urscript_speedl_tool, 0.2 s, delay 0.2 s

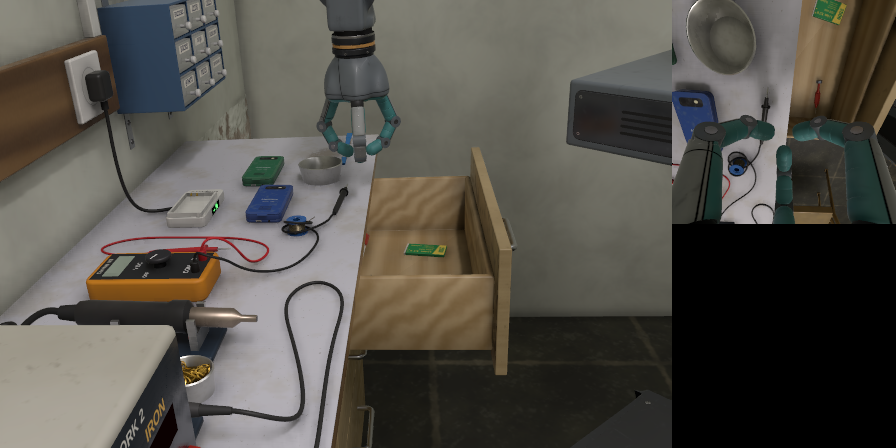R 16 301 950, 1 100 2, 86 0 -51, 23, tips 0 -20 133, 16 10 133, -17 10 133. Camera 552, -3 39 92, 100 7 0

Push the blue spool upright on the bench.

speedl(in_tool([-0.044, -0.003, 0.004, -0.01, 0.00, 0.28]), a=5)
rq_move(172)
set_thumb([0.000, -0.048, 0.006])
set_index([0.045, 0.022, 0.001])
set_middle([-0.038, 0.024, 0.003])
